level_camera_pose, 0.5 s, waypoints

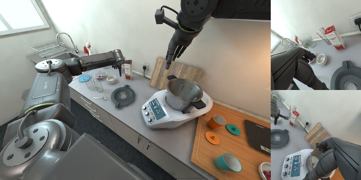R 129 175 329, -12 99 -9, 30 13 95, 81, tips 13 -10 103, 18 89 104, 3 90 105, -11 90 102, -24 88 86. L -130 404 607, -3 100 8, 35 9 -93, 81, tips 13 10 103, 18 -89 104, 3 -90 105, -11 -90 102, -24 -88 86. Base. Head 30 45. Camera 704, 0 71 70, 100 0 0
R532544332488599491530513595081t500500500i500500500m500500500r500500500l500500500 L468601402497600508535509407081t500500500i500500500m500500500r500500500l500500500 B500500500 E500500

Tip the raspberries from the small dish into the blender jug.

R526554334459591489504513599081 L467601402
